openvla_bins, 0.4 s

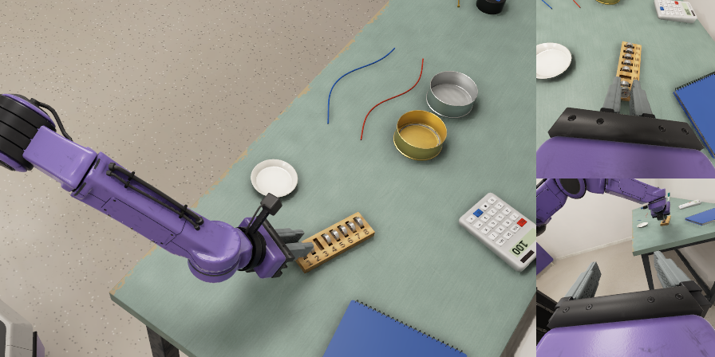R -425 320 961, 50 -62 61, 84 51 -17, 94. L 55 113 1255, 66 1 75, 53 70 -47, 19. Camera 1135, 4 -58 -81

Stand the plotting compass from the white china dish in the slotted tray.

128 128 128 128 128 128 255 147 122 140 151 159 107 50
